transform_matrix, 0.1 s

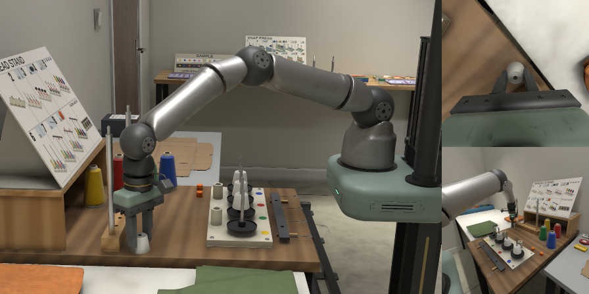R 623 360 827, 0 0 -100, 59 81 0, 34. Camera 442 1478 1353, 1 -96 -27, -100 -1 2
matrix: -0.809 0.587 -0.003 0.623 0.587 0.809 0.000 0.360 0.002 -0.002 -1.000 0.827; gripper: 0.034

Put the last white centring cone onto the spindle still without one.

matrix: -0.809 0.588 -0.003 0.622 0.588 0.809 0.000 0.359 0.003 -0.002 -1.000 0.832; gripper: 0.028
